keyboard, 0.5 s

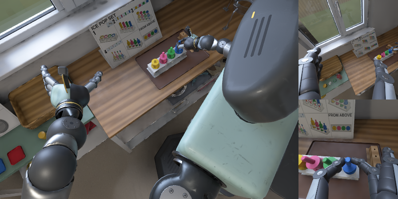R 130 971 758, -50 66 56, 73 -2 68, 9, tips 0 -15 144, 23 87 141, 0 12 146, -23 78 145. L -255 495 280, -27 45 85, 95 28 15, 126, tips 0 76 145, 23 -74 147, 0 -74 147, -23 -74 147. Base. Camera 1902, -5 93 37, 100 6 0

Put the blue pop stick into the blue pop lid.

R> f9 x9 thumb 0 -3 1 middle 0 5 3
